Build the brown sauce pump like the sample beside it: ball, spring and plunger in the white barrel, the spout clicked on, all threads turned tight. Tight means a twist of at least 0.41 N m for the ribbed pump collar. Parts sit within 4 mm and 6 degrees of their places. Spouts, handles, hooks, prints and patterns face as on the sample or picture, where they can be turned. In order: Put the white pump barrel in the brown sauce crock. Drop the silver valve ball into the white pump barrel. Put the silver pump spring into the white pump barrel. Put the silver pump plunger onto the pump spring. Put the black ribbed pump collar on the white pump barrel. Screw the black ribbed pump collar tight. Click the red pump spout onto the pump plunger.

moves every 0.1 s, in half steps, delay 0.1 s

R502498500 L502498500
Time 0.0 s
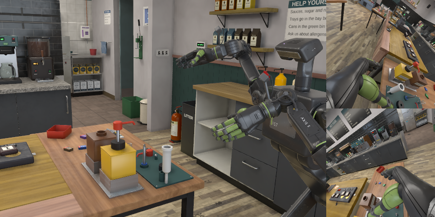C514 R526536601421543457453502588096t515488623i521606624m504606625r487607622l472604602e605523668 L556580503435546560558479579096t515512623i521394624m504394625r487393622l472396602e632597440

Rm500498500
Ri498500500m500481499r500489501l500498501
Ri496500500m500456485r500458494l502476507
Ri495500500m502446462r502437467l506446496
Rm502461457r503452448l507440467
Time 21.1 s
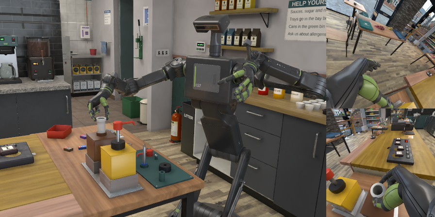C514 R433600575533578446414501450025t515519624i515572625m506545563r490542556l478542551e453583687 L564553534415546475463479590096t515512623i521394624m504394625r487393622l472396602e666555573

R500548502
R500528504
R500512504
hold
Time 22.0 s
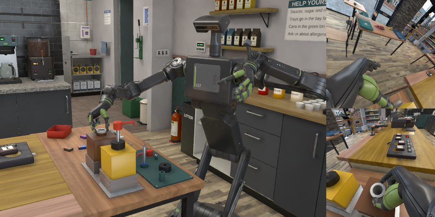C514 R433612575533577446414501450025t515519624i515572625m506545563r490542556l478542551e455588688 L564553534415546475463479590096t515512623i521394624m504394625r487393622l472396602e666555572

Rt500497500i500503500
Rt500495500i500505500
Rt499494500i499508500m500499505r500500503l500499501
Rt499497500i499505500m500498507r500499504l501498506
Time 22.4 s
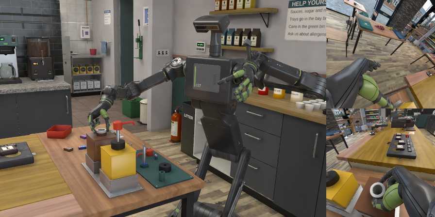C514 R433612575533578446414501450030t516515624i515575625m506545563r490542556l478542551e455588688 L564553534415546475463479590096t515512623i521394624m504394625r487393622l472396602e666555572

Rt500501500i500502500m500498508r500498507
R500494504t500502500m500500506l500499502
R496486508r500499504l500500502
R495476516
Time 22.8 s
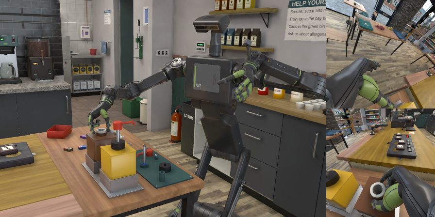C514 R433612575533578446414501450034t515513624i515580626m506543572r490540563l479539557e455588688 L564553535415546475463479590096t515512623i521394624m504394625r487393622l472396602e666555573

R504466528502498502500m500500501r500500502
R520462535504494504500t500506500i500495500l500500502e486476529
R550468535506488508500t500510500m500500501
R580482532509482510500t500504500i500495500
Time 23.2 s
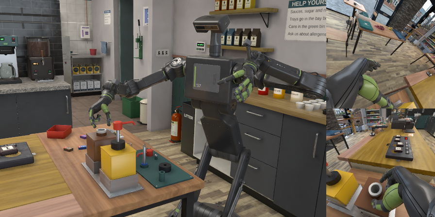C514 R434606580532579448415500448031t515515624i515579626m506544574r490540566l478539559e453584693 L564553534415546475463479590096t515512623i521394624m504394625r487393622l472396602e666555573

R596486531511478511500t500503500i500495500
R600490532511478513500t500499500i500499500
R602496532511478513500t500505499i500495499m500500499r500500499l501500499
R602506530513476513500t500503500i500497500m500500501r500501500l501500500
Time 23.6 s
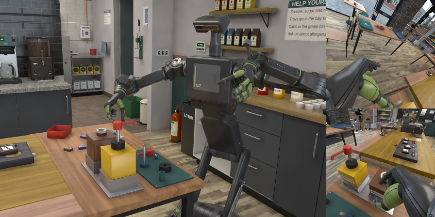C514 R453603588532585458423497436023t515521624i515573626m506544574r490540566l478539560e452583698 L564553535415546475463479590096t515512623i521394624m504394625r487393622l472396602e666555572

R598522531513474515500t500504499i500494499m500500499
R592540529513474515500t500499500i500501500m500500501r500500501
R581558524515474513500t500506499i500494499m500500499r500500499l500500499
R571574520513474513500t500498501i500501501m500500501r500499500l500499500e510520491
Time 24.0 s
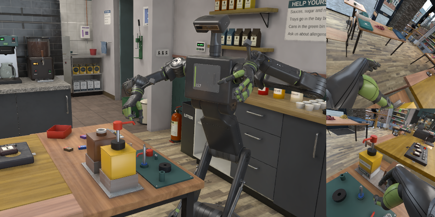C514 R475608595528592472437496423017t515524624i515569625m506543574r490541566l479539559e453585698 L564553534415546475463479590096t515512623i521394624m504394625r487393622l472396602e666555572

R557586517513476515500t500504499i500495499m500500499r500500499l500500499
R545592516511478513500t500497501i500503501m500500501r500500501l500500501
R539588512511480511500
R533580510509482510500
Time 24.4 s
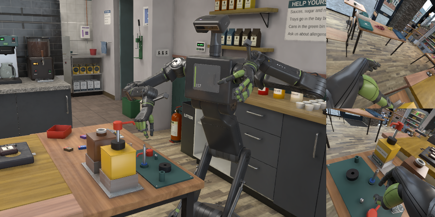C514 R489629599521597488454498411016t515525624i516568625m506543574r490540566l479539559e457593696 L564553534415546475463479590096t515512623i521394624m504394625r487393622l472396602e666556572

R525556509506486508500
R514534507504492506500
R508514504
hold
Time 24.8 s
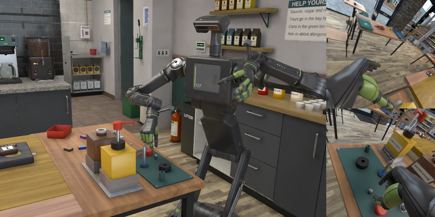C514 R493640601516598493462500407019t515523625i516570626m506543575r490540567l479539560e459596696 L564553534415546475463479590096t515512623i521394624m504394625r487393622l472396602e666556572

R498498502
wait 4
R498498502
hold
hold
hold
R502506500
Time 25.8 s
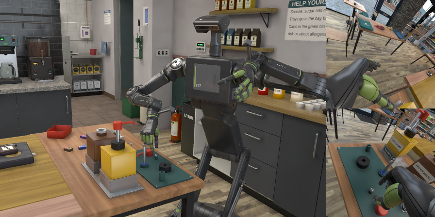C514 R493641601516598493462500407019t515523625i516570626m506543575r490540567l479539560e459596696 L564553534415546475463479590096t515512623i521394624m504394625r487393622l472396602e666556572

R506516498
R510526495
R510532493t500507500i500493500
R508530496
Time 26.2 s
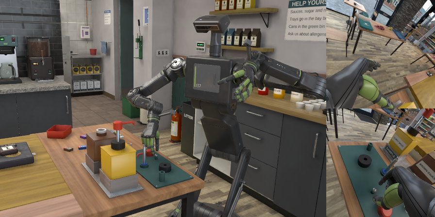C514 R495646599516598494462500407016t515525625i516569626m506543575r490540567l479539560e461599694 L564553534415546475463479590096t515512623i521394624m504394625r487393622l472396602e666556572

R506520498t500506499i500492499
R502510502t499505500i500492500
Ri500494500
Rt500504500i500499499
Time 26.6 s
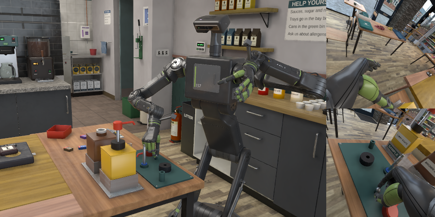C514 R495649599516598493462500407006t515532624i515561626m506543575r490540567l479539560e463600694 L564553534415546475463479590096t515512623i521394624m504394625r487393622l472396602e666556572

Rt501501499i501495498
Rt501506498i502490497m500500499r500500499l500500499
R500498502t501510497i502487497m500500497r500500497l500500497
Rt501513496i502487496l501500497
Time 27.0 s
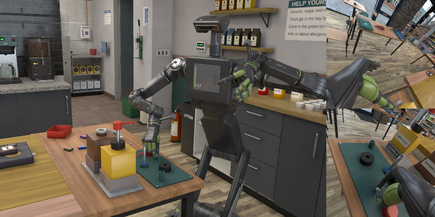C514 R495649599516598493462500407004t515532624i516559626m506543574r490540566l479539559e463600694 L564553534415546475463479590096t515512623i521394624m504394625r487393622l472396602e666556572

Rm500500497r500500497l501501497
Rm500500497r500500497l501501497
Rt501512497m500500497r500500497
R500496502
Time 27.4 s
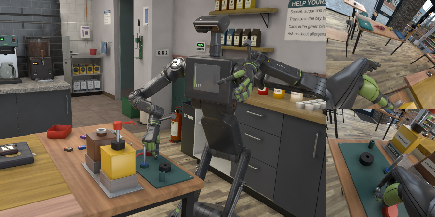C514 R495649599516598493462500407004t515532624i516558626m506544570r491540561l479540555e463600694 L564553534415546475463479590096t515512623i521394624m504394625r487393622l472396602e666556572

R500486502m500500497r500500497l500500498
R498470502
R488448499500502500500m500500497r500501497l500500498e483474491
R473432491500508500500e479468487
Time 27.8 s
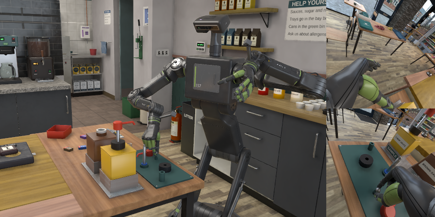C514 R495643598516598493462500408004t515532625i516558626m506544566r491540558l479540553e461598693 L564553534415546475463479590096t515512623i521394624m504394625r487393622l472396602e666555572

R451428483500514500500m500500497l500501499e479468485
R433432478500520500500r499501499l500501499e481468483
R424432474500522500500
R422432474500522500500m500501499r499501499l500501499
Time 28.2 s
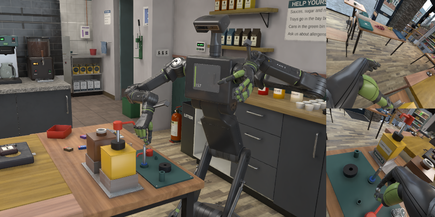C514 R483630594515598492451500413004t515532625i516558626m507544564r490541557l479541551e457592691 L564553534415546475463479590096t515512623i521394624m504394625r487393622l472396602e666555572

R420434472500522500500
R420436472500522500500
R418442471500522500500
R414446471498522500500
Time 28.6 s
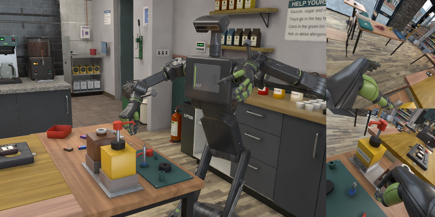C514 R465616587514598489437500422005t515532625i516558626m507545563r490542556l478542551e455585685 L564553534415546475463479590096t515512623i521394624m504394625r487393622l472396602e666555572

R412452469498522500500
R410456469500524500500e496466462
R414460471500522502500
R422466474500520502500
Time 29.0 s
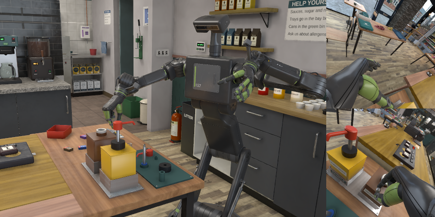C514 R443605578512598487424501435005t515532625i516558626m507545563r490542556l478542551e453577676 L564553534415546475463479590096t515512623i521394624m504394625r487393622l472396602e666555573

R441484479498514500500
R461502488498510502500
R480516495
R494522500
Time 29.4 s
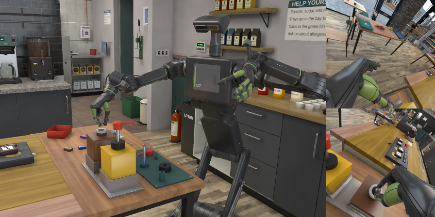C514 R434604575510598486419500442005t515532625i516558626m507545563r490542556l478542551e454575671 L564553534415546475463479590096t515512623i521394624m504394625r487393622l472396602e666555573

R500516504
hold
Rt502513496r500501500
hold
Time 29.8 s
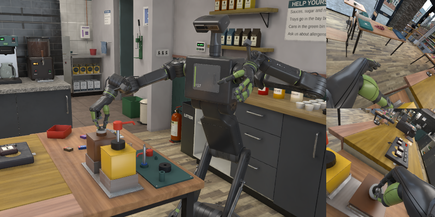C514 R434607575510598486419500442004t515532625i516558626m507545563r490542556l478542551e455576672 L564553534415546475463479590096t515512623i521394624m504394625r487393622l472396602e666555573

R500498502
hold
R500498502500500498500t501506498i501494498
Rt499500500i500499500
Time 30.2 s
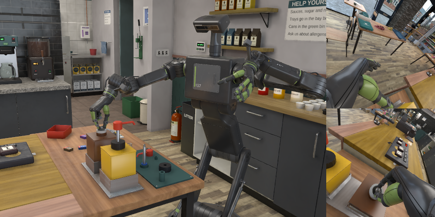C514 R433607575510598486419500442005t515532624i516558626m507545563r490543556l478542551e455576671 L564553534415546475463479590096t515512623i521394624m504394625r487393622l472396602e666555573

Rt500498500i500502500
Rt500496500i499504500
Rt500496500i499507500m500500502r500499502l500499501
Ri499505500m500500504r500499504l501497503
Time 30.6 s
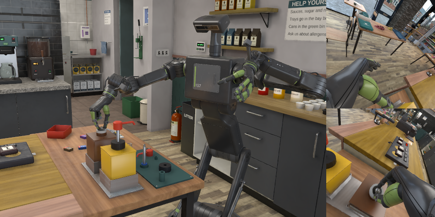C514 R434607575511598486419500442011t515528625i515563626m507545564r490542557l478542551e455576671 L564553534415546475463479590096t515512623i521394624m504394625r487393622l472396602e666555573

Rt500501500m500499504l500499504
Rm500499507r500499506l500499503
R500490504t500491500i500510500l500501504
R498478506m500500505r500499505l501499504
